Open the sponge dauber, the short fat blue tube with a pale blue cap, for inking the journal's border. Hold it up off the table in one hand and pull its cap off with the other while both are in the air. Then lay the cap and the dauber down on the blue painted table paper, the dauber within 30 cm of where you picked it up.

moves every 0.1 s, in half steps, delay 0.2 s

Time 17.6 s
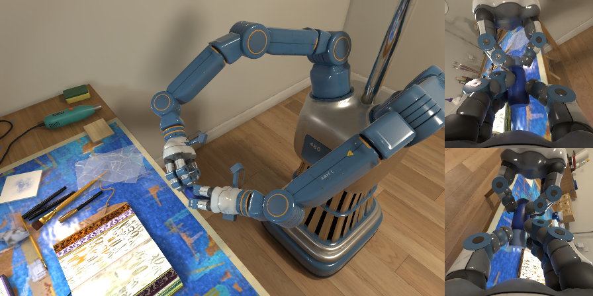C546 R474654368529548417459428444016t500480616i515516617m484522618e518599454 L484654355418538543556569546017t500520615i516486615m483476618e591597360

R500498503t500514491 L503498500t500489494i497503499m507516492
R498498503i500497498m502481490 L504500498t500488493i498504498m508517491
R496498505m503481490 L504500495t500487492i498506497m508519490
R495498506t500512493 L505500494
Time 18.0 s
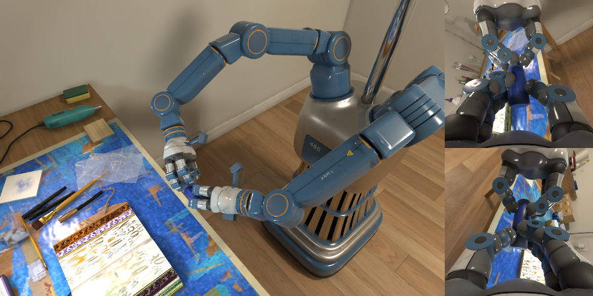C546 R474654368529548417459428444007t500485614i515506611m483522618e518599454 L484654356418537543556569547017t500520615i515485615m482476618e591597360

R493498509 L508500493i497505497
R491496511 L510502490
R489496514 L512502484t500486492m508520489
R489496514m506480489 L514500486t500489494i497499501m508520489
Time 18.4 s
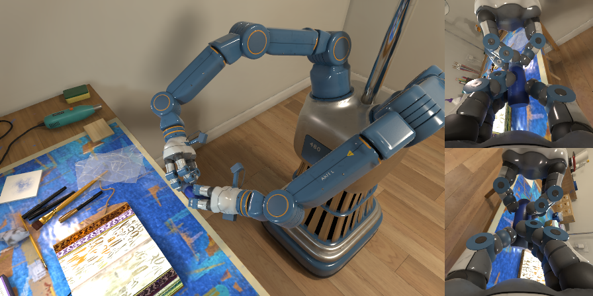C546 R474654368530548417459428444006t500485615i515505611m482522619e517600454 L484654356418537543556569547015t500519615i516488614m483476618e591597360

R489496514 L513500487t500492496i497496503m508517491
R488498516m510480489 L513500487
R491498511 L509500492i496496502
Rt499509495 L504498498
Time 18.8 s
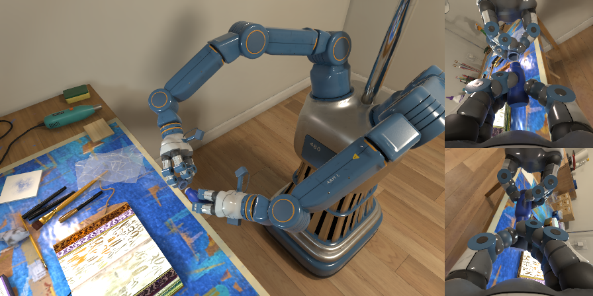C546 R471653371529548417459429444003t500487614i515505611m479522618e517600455 L487655352418537543556569547014t500519615i515489613m483476619e593597359

hold
L500498500
Rt499509494i500500501m511480489 Li496499501m509517491
hold
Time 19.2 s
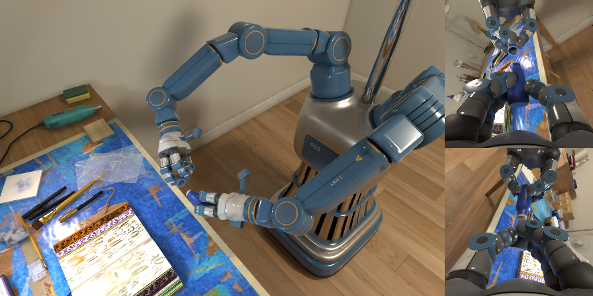C546 R470653372529548417458429444004t500487614i515505611m479521618e516601456 L488655351418537543556569547016t500519615i515487614m483476619e593597358

R492502504502506497500t499506496i500502502m511484491 L493502499501496498500t499493497i496497502m509514493
R474506510503514492500t499505497m511484492 L479506494502490494500t499494497i496496502m508513494e489512501
R462510516505522491500t499504498i500503502m511485492 L469512491503486492500t499495497i496495502m507512494e485514509
R458512518504528488500t499504498i500503502m510486493 L466516491505482491500t499495498m506511495
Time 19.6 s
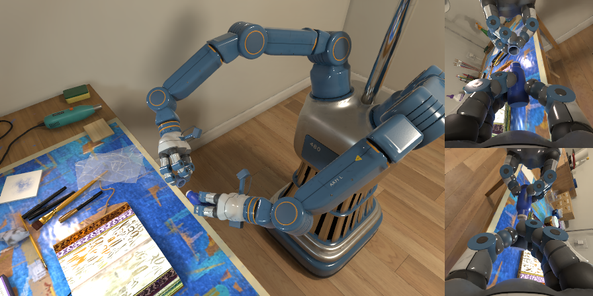C546 R470653372528549417457429444005t500486614i515506612m481522619e516601456 L487655351417538542555568547016t500520615i515487614m483476619e593597358

R459514516506532487500t499505498m508486493 L468518495506478489500
R460514515507532485500t499506497i500502501 L468520498507476488500i498499500m505512494
R464516513507532485500t499506497m504486493 L472520500507476488500t499493497i499501500
R466520511507534485500t499507497 L476520501506478487500t499492496i499502499m505513494
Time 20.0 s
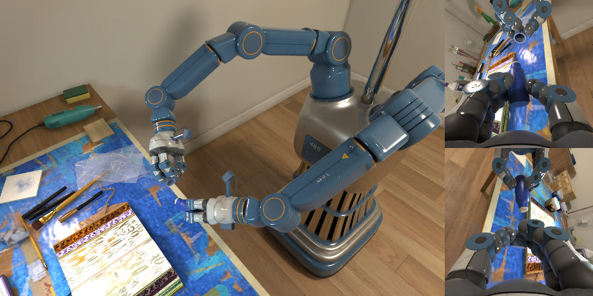C546 R461656376516550415440436452009t500483616i515508613m486522619e515601458 L480658349415542533553563557019t500521616i513483616m485476618e588600361

R469520511506532487500t499505498i500503502m501489495 L479522501504480488500t499492496
R471524508506530487500t500503498i500504502m500491496 L480522502505480491500t499493497i499501500m504511495
R472526506506530487500 L484524500505482491500t499494497i499500500
R476528504506526489500 L486524502503484492500t499495498i500499500m504510496
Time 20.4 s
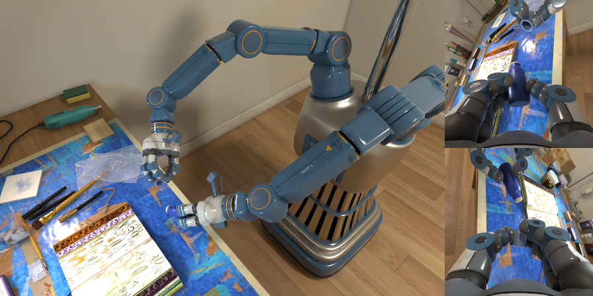C546 R453661378501553415423446465011t500482617i515510614m486522619e515601458 L474663349415549521548555568019t500521616i513483616m485476618e583601366

R479530504505522491500m502492496 L488524503502488494500t499495498
R482532504505520491500 L488526503504490495500t499495498
R485534503503514492500 L490526503502494497500t499495498m503510496
R489534501 L496522502
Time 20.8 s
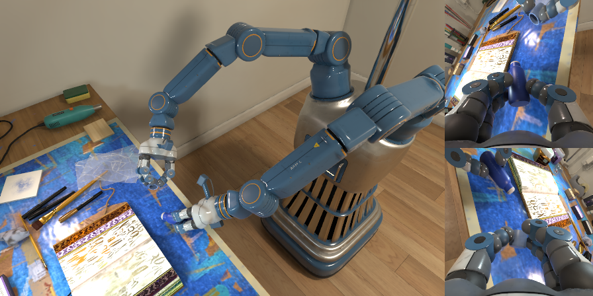C546 R448667379489557418413454479013t500482616i515513616m485521618e515603457 L471669350416553512543550575020t500521616i514483616m485476618e579604370

R494532501500502500500 L499518502498498499500
R499522502 L500514500t500497498i501500500m502508497
R502512501 L500510500500500500500i501501500
L500506500t500495498i501502499m502509496
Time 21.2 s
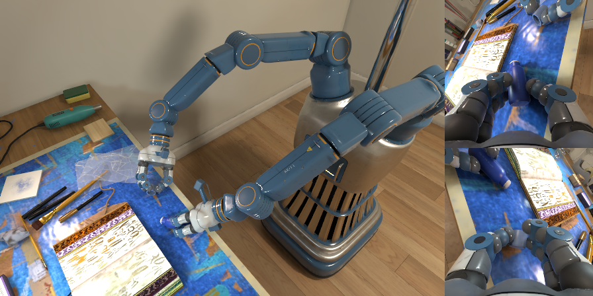C546 R445675379486558420411458484013t500481616i515513616m485521618e514609456 L469674350417554510541549577020t500522616i514482616m485476618e577607371

Rt500504498m501491496 Li500503499
Rt500505498i500499500m501490496 Lt500494498i499504499m502510496
Ri500498499m501489495 Lt500493497i499504498
R500506500t500503499i500499500m501494498 Lt500497499i499502499m501505498
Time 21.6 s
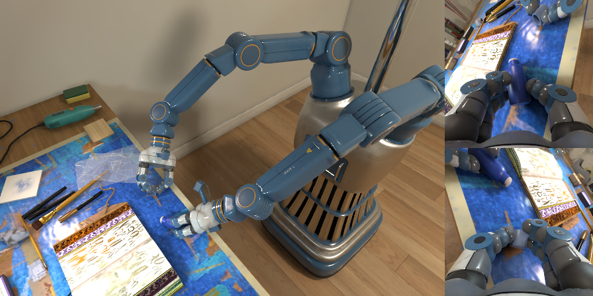C546 R445675379486558420411457485012t500482616i515513616m485522618e514609456 L470675350417554510541549577021t500522616i515482617m485476618e577608371

R500504500t500499500i500501500m500499500 Lt500500499i500500499m500501500
Ri500502500m500501500 L499500502t500501500i500499500m500499500
R500502500t500498500i500503501m500502500 Lt500502500i500498500m500499500
R500500500t500497500i500504501 L502496501t500503500i500497500m501498499
R502494501t500497500i500504501m500503500 L502492501t500504500i500496500m501498499
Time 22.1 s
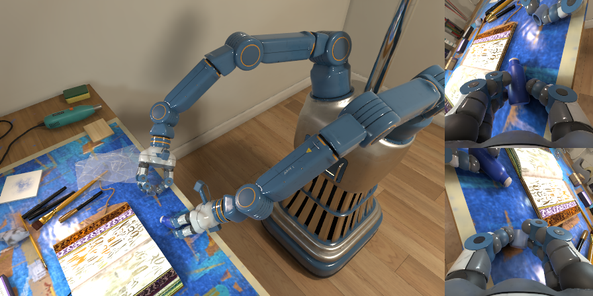C546 R445675380486558420411457485014t500481616i515513616m485523619e514609456 L469675350417554510541549577022t500522616i515481616m485474619e577608371

R502482507t500490500i500511501m500508499 L507480501t500511500i500491501m501492499
R505464517t500486500i500516501m500512499e508462506 L517466498t500514500i500485501m500488499
R508448532t500483500i500516501m500514499 L534450496t500513500i500486501
R510434551i500515500m500509499 L553436494m500494499e553426475
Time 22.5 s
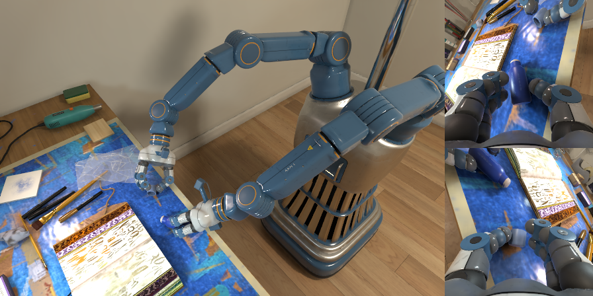C546 R445673381486558420411458485025t500475616i515520617m485527618e514608456 L470672350417555510541549577033t500528616i515475617m485470618e578606371

R512432566 L565430492i500494500
R514440567i500507500m500501500 L566438494m500499500
R509456556 L558454495
R506470541 L542470495
